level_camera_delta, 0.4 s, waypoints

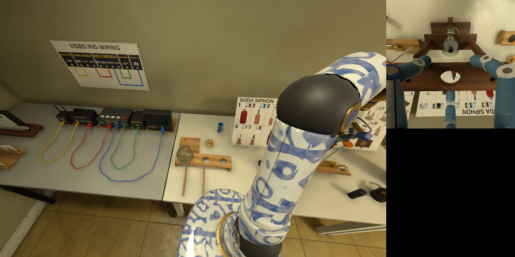R 472 429 326, 1 100 2, -81 -1 59, 74, tips 0 -44 146, 38 22 146, -41 24 147. Base. Camera 1601, 0 77 64, 100 0 0

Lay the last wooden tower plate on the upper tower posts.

R500514484500500500485t500503500i494501499m510495499 B500500500
